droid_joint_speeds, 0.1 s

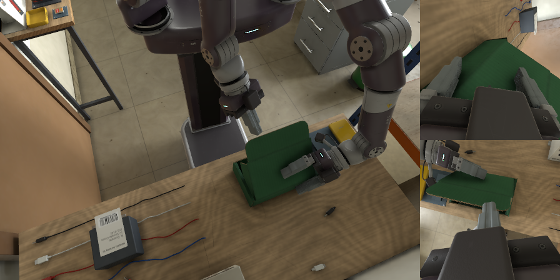R joints -31 18 38 121 4 -33 -2, 398 0 1076, 53 27 -80, 47 -89 1, 0. L joints 13 86 16 53 -110 -66 90, 521 98 914, 8 -86 -50, -41 -48 77, 94. Torso joints 888. Base. Camera 663 -179 1629, -44 9 -90, 27 96 -3

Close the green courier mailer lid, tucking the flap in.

[-0.75, 0.20, -0.14, -0.22, 0.87, 0.14, -0.21, 1.00, 0.00, 0.00, 0.00, 0.00, 0.00, 0.00, 0.00, 0.00, 0.000, 0.000, 0.000, 0.00]
